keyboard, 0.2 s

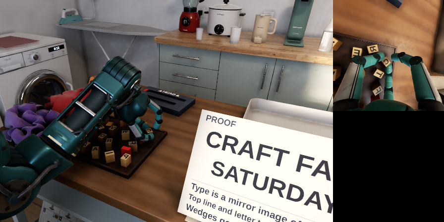R -39 368 580, 44 84 33, 73 -11 -67, 21, tips 0 -20 152, 14 8 151, -18 10 153. Base. Camera 406, 1 47 88, 100 -2 0

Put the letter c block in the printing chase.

> r3 x17 thumb 0 1 0 index -2 -1 0 middle 2 -1 0
